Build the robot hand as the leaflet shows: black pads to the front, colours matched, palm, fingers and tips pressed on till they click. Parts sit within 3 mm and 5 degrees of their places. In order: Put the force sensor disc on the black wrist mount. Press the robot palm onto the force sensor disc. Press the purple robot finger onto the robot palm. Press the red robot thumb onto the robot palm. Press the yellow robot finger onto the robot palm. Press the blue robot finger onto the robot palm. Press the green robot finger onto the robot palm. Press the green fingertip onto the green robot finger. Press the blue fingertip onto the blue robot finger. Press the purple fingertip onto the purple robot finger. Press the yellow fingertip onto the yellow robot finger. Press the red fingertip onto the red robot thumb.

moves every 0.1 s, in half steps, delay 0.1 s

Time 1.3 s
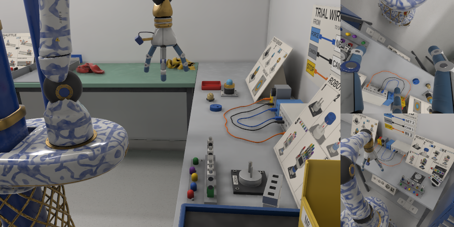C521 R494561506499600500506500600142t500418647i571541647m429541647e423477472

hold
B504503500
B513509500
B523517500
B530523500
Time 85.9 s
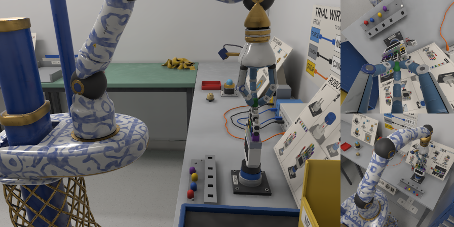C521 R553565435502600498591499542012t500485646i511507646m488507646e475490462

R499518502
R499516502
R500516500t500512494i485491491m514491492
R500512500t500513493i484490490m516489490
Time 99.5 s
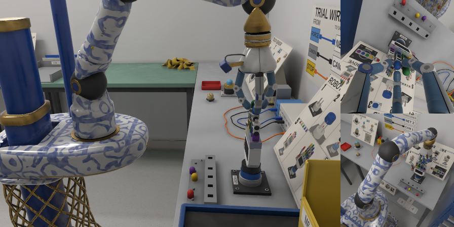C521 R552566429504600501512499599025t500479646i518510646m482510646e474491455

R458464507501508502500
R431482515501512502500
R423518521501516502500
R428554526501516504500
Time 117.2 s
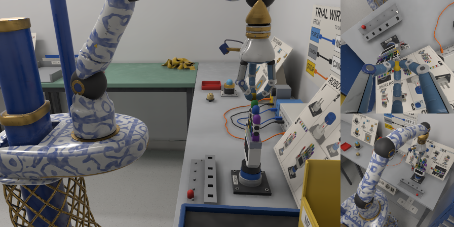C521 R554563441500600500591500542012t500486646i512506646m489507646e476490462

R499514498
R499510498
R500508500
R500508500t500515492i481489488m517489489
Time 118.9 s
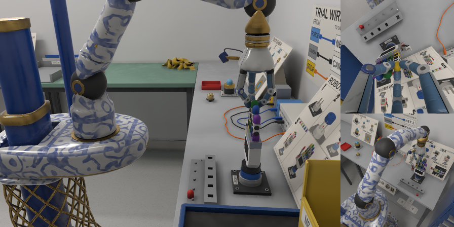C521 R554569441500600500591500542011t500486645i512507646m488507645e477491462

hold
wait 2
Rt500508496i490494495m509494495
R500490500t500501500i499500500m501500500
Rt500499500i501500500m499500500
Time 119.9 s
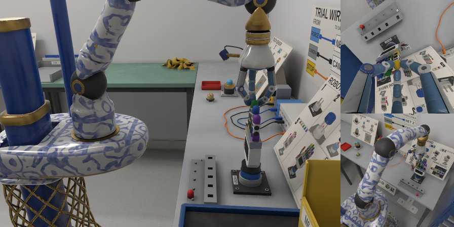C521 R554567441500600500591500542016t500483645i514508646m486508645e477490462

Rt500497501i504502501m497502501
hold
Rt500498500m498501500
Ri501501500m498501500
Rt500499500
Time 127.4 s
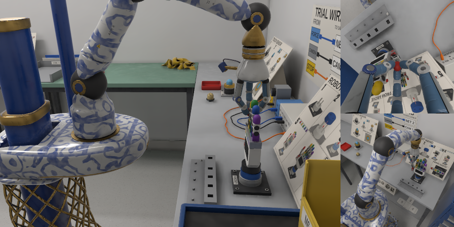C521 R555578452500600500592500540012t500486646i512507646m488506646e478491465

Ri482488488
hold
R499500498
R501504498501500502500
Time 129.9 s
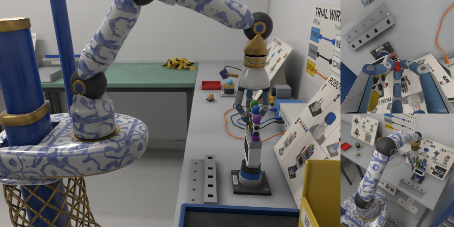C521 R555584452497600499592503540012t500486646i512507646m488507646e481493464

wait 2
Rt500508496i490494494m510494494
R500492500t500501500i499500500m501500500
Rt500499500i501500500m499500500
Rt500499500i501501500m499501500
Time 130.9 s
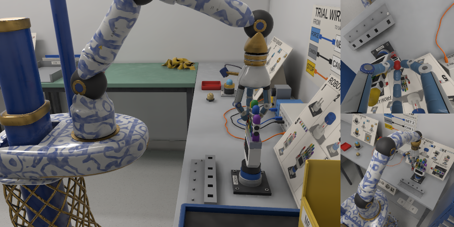C521 R555582452497600499592503540018t500483646i515508646m486508646e481493465

R498496501m497502500
R496480501500498500500
R490462501500494500500t500497500i502502500m498501500
R476450503502484499500t500491500i507504500m493504500
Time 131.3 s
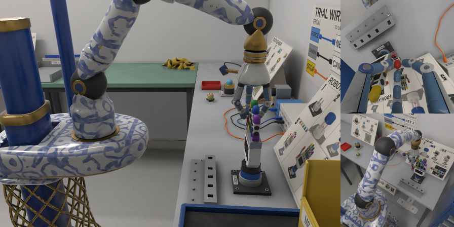C521 R555580452497600499591503541025t500480647i518510646m482510647e480492465

R462448504502474499500t500488500i510506500m490506500
R451450503501466498500t500490500
R446452500499462498500
R440460492500462500500
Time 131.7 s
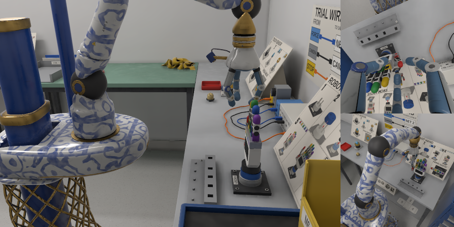C521 R546569452499600500581501559047t500468647i527515646m473516647e471486466

R439470488502464499500
R442478487502470499500
R455486488500478500500
R473494491501484502500
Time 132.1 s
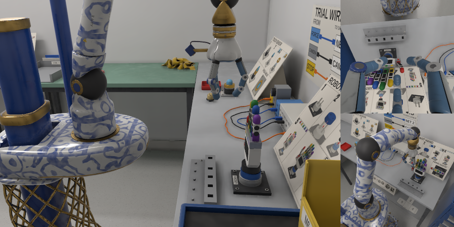C521 R535563450501600500566499575049t500467647i528516646m472516647e458481469

R486496496501492502500
R493498498
hold
hold
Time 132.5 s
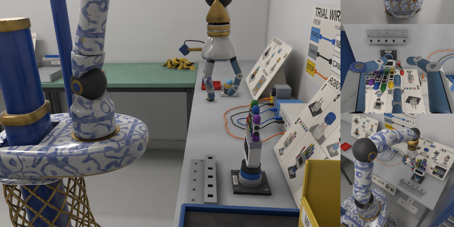C521 R531562449500600500560500580050t500467647i528516646m472516647e455480470

hold
hold
hold
hold
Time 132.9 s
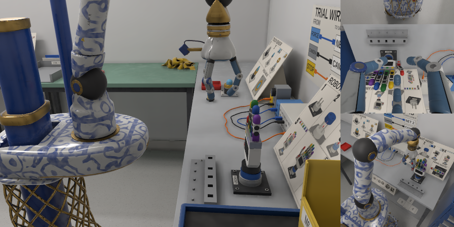C521 R531562449500600500560500580050t500467647i528516646m472516647e455480470

hold
hold
hold
hold
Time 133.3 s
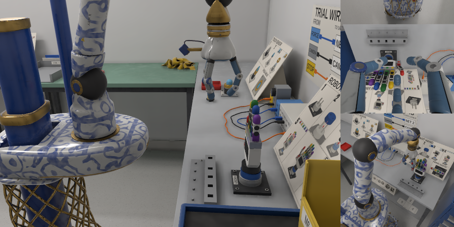C521 R531562449500600500560500580050t500467647i528516646m472516647e455480470

done
